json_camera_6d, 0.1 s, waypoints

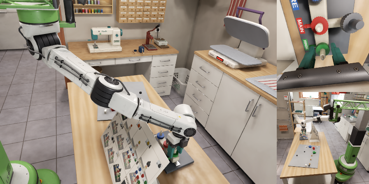R 172 285 897, -6 85 53, 86 -23 47, 46. Base. Camera 769, 7 -84 -53
{"arm": {"position": [0.172, 0.285, 0.897], "rotation": [-0.513, -0.482, 0.710, 0.856, -0.225, 0.466], "gripper": 0.046}, "base": [0.000, 0.000, 0.000]}

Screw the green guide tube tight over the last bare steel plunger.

{"arm": {"position": [0.171, 0.286, 0.898], "rotation": [-0.598, -0.457, 0.658, 0.799, -0.273, 0.536], "gripper": 0.006}, "base": [0.000, 0.000, 0.000]}
